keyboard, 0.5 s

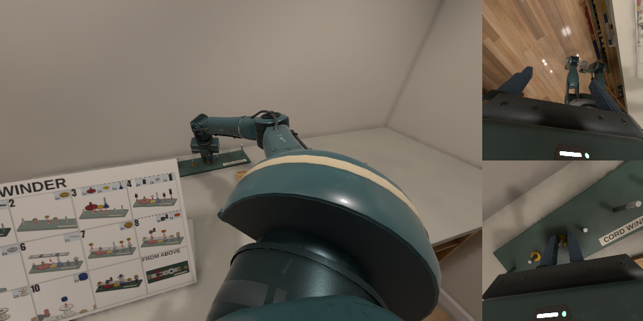R -149 465 691, -2 95 31, 100 2 1, 20. L -374 155 -242, 0 100 0, 41 0 91, 110. Base. Head -66 34. Camera 493, 0 56 83, 100 0 0

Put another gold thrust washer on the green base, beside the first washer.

R> a1 z11
